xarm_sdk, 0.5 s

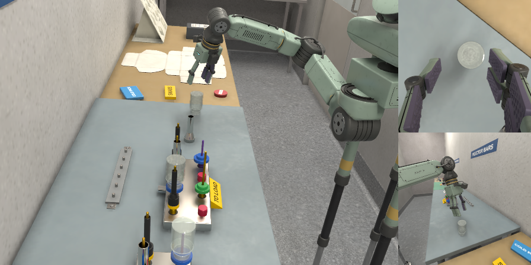R 608 -436 153, 13 -31 -94, -92 -39 0, 61. Base. Camera 1009 981 715, -25 -84 -47, -97 25 7
arm.set_servo_cartesian([608.3, -435.5, 153.2, 180.0, -20.0, -67.3])
arm.set_gripper_position(435)
base.move(0.0, 0.0, 0.0)

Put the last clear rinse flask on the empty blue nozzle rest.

arm.set_servo_cartesian([604.9, -455.1, 120.8, 180.0, -20.6, -70.1])
